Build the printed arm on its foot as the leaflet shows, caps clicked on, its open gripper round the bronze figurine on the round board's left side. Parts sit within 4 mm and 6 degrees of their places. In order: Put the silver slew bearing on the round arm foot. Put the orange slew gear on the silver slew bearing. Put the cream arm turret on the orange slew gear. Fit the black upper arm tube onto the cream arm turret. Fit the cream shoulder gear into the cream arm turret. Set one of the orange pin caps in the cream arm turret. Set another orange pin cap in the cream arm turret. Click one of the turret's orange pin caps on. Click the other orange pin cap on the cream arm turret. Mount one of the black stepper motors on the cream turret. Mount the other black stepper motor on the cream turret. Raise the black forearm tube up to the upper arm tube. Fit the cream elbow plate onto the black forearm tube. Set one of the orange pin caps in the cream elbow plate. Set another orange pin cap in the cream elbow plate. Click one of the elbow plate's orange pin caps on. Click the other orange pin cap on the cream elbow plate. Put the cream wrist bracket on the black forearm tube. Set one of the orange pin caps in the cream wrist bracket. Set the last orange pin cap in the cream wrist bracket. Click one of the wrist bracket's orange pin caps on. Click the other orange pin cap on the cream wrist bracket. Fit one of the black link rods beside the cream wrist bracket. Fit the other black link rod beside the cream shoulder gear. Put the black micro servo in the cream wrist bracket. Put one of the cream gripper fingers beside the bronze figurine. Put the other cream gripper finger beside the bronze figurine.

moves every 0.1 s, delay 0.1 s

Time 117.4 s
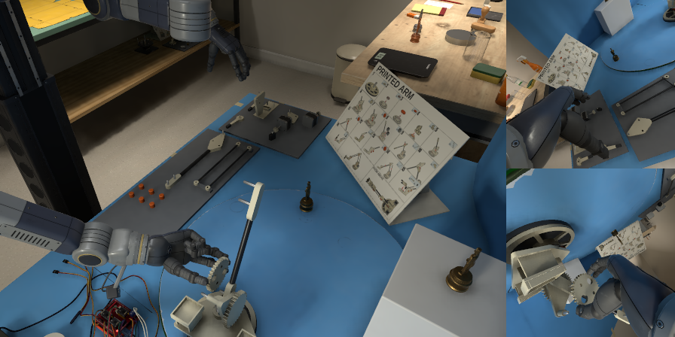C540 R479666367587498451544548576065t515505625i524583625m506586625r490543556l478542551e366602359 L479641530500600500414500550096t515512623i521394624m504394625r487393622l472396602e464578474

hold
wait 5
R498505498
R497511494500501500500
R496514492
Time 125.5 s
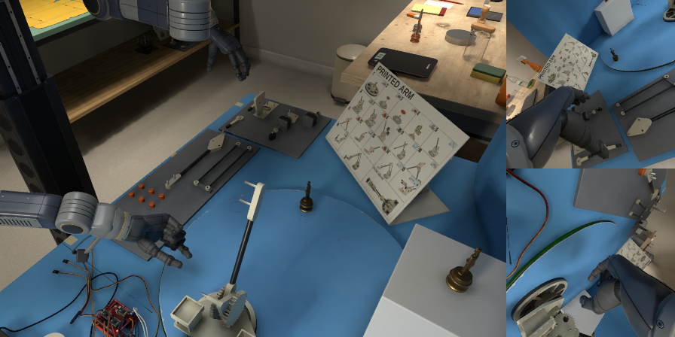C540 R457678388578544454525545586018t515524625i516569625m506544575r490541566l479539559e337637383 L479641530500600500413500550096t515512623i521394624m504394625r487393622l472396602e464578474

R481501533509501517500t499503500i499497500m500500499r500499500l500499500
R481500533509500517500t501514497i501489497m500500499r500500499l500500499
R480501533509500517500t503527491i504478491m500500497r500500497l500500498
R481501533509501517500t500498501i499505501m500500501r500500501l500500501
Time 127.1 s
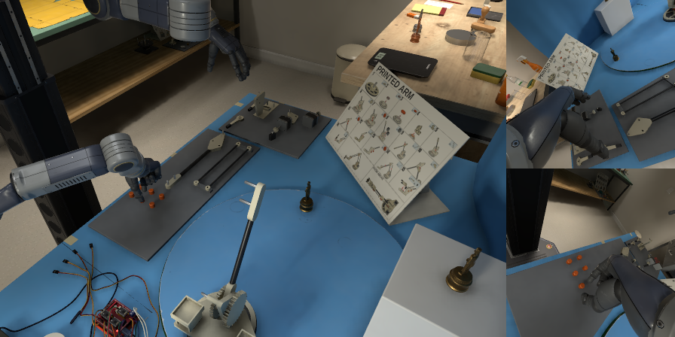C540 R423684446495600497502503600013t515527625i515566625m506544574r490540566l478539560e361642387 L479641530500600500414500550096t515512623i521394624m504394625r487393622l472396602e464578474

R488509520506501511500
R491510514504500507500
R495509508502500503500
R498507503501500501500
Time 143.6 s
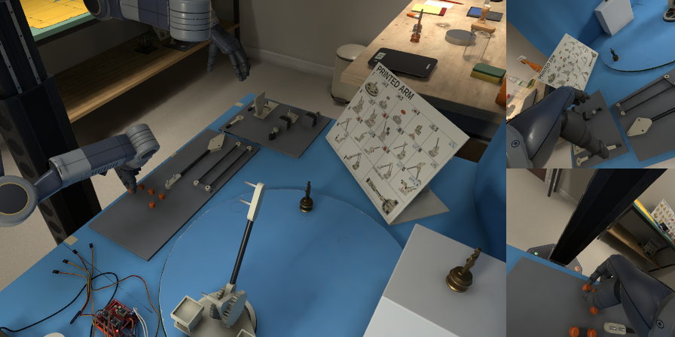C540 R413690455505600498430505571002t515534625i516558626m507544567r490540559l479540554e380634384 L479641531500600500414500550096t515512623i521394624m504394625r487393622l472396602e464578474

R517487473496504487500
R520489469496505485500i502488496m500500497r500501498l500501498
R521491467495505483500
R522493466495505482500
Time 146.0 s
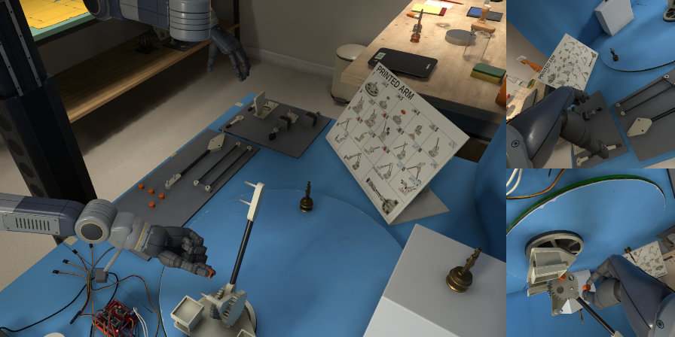C540 R478668367584501446538571560003t515534625i516559626m507545563r490542556l478542551e349635379 L479641530500600500414500550096t515512623i521394624m504394625r487393622l472396602e464578474

R507499496e508499499
Re505498498
R500499500
hold
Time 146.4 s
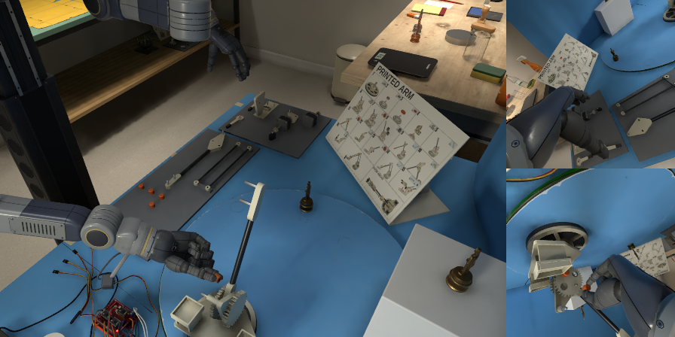C540 R479668366584500446539570560003t515534625i516559626m507545563r490542556l478542551e351635378 L479641530500600500414500550096t515512623i521394624m504394625r487393622l472396602e464578474

hold
R497507495
R495513490
R497509492t502514496r500501500
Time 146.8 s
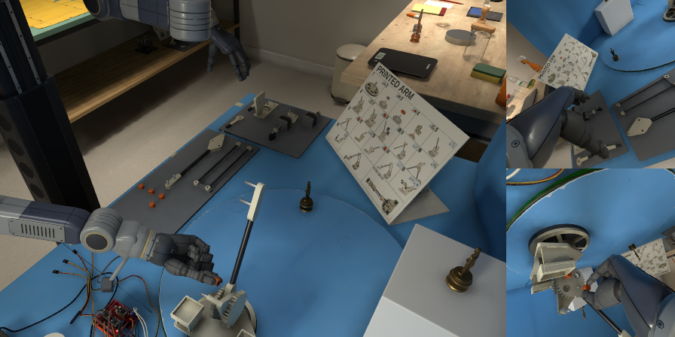C540 R478671363584500446539570560003t515534625i516559626m507545563r490542556l478542551e351634377 L479641530500600500414500550096t515512623i521394624m504394625r487393622l472396602e464578474

R500502496
R502500499
R503499499
R504499498
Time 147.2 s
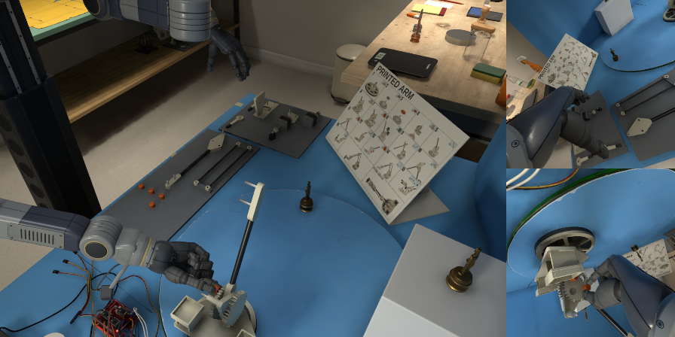C540 R479672362584500446539570560003t515534625i516559626m507545563r490543556l478542551e352632375 L479641530500600500414500550096t515512623i521394624m504394625r487393622l472396602e464578474

R504499497
hold
R501500500
hold
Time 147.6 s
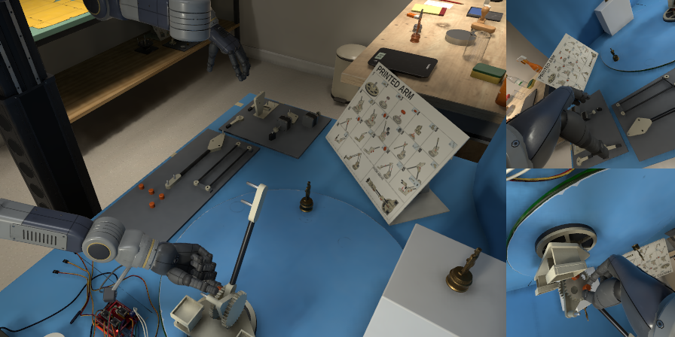C540 R480672361584500446539570560003t515534625i516559626m507545563r490543556l478542551e354631374 L479641530500600500414500550096t515512623i521394624m504394625r487393622l472396602e464578474

hold
Rt502511497i502491498
Rt500504499i500497499
Rt500499500i500501500
Rt500498500i499502500
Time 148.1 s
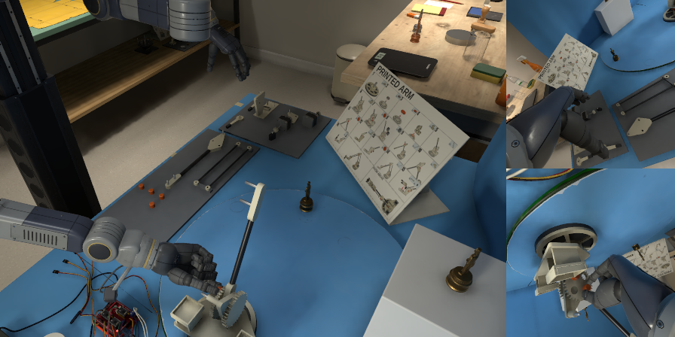C540 R480672361584500446539570560004t515534625i516559626m507545563r490543556l478542551e354631374 L479641530500600500414500550096t515512623i521394624m504394625r487393622l472396602e464578474

Rt500497500i499503500
Rt500496500i499504500
Rt500496499i499504499m500499505r500498503l501498502
Ri500503499m500499504r500498506l501497503
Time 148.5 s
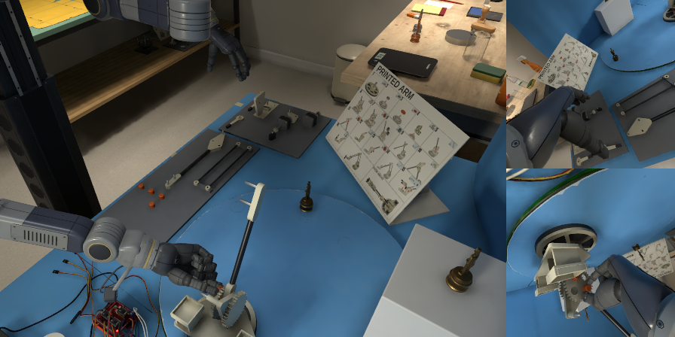C540 R480672361584500446538570560010t515529625i515564626m507545563r490542556l478541551e354631374 L479641530500600500414500550096t515512623i521394624m504394625r487393622l472396602e464578474

Rt500499500m499499508r500499504l500499504
Rm499500505r500500503l500499503
R499499501t500501500r500500502
R497499502m500500502l501500502
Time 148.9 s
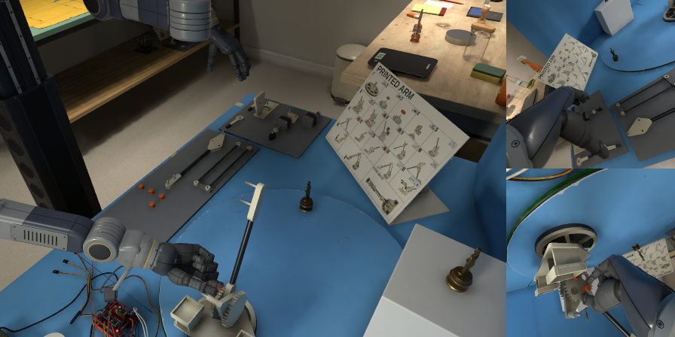C540 R480672361584500446539570560012t515528625i515566625m506544570r490541561l478539555e354631374 L479641530500600500414500550096t515512623i521394624m504394625r487393622l472396602e464578474

R493499504i500499500m500500502r500500502l501500502
R486500509499500500500m500500502r500500502
R481500513m500500502r500500502l500500502
R481499513m500500502r500500502l500500502
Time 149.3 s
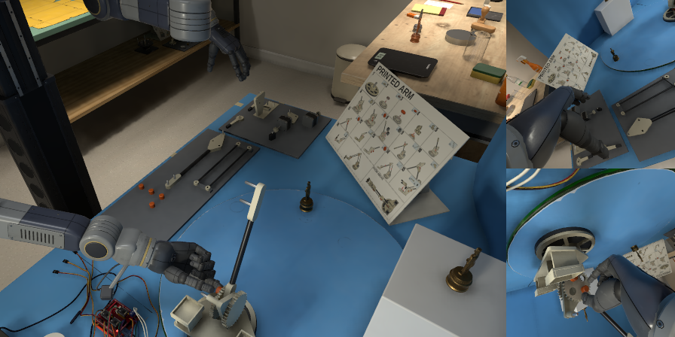C540 R475672364584500446538571559010t515529624i515565625m506544573r490541564l479539558e348635379 L479641530500600500414500550096t515512623i521394624m504394625r487393622l472396602e464578474

R484498511
R490499506r500499501
Rr500499501
R500500501
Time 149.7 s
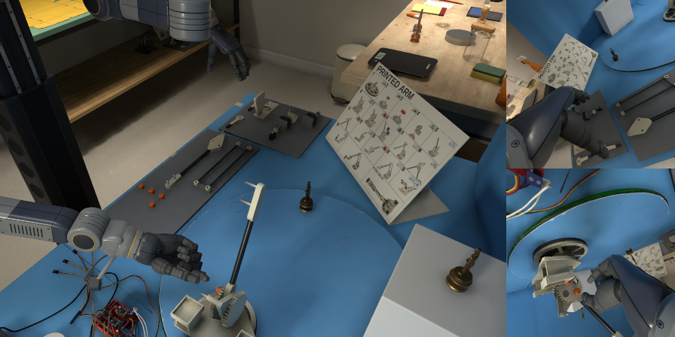C540 R471672367584500446538571559010t515529624i515565625m506543574r490541566l479539559e343638382 L479641530500600500413500550096t515512623i521394624m504394625r487393622l472396602e464578474

hold
hold
Rt500495501i500506501m500500504r500500501
Rt500483503i500519503m499502520r500498512l501498505
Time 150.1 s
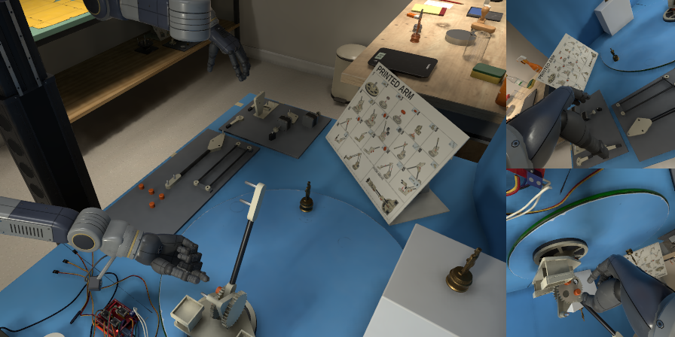C540 R471672367584500446538571559014t515527625i515568626m506543576r490540567l479539559e343638382 L479641530500600500414500550096t515512623i521394624m504394625r487393622l472396602e464578474

Rt500469501i501531501m498522542r498512541l501501526
Rt500465498i504529499m497555546r496539554l497524546
Rt500474496i503522496m498554530r497565541l492559540
Ri505512497m500538509r499550518l492562518
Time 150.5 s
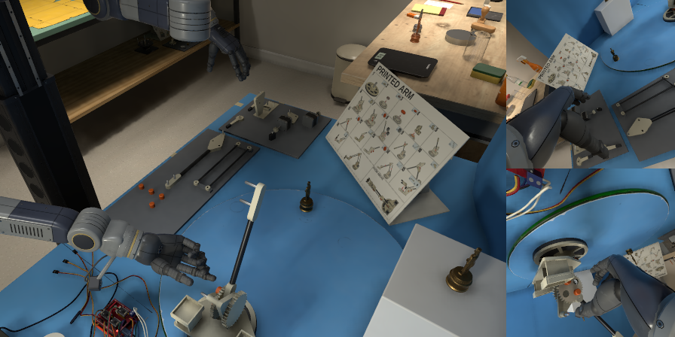C540 R471672367584500446538571559092t515490624i518602625m503594626r486586624l474576611e343638382 L479641530500600500414500550096t515512623i521394624m504394625r487393622l472396602e464578474

Rm501519500r501527501l496538499
Rr501513498l500513495
Rr500508498l500507496
hold
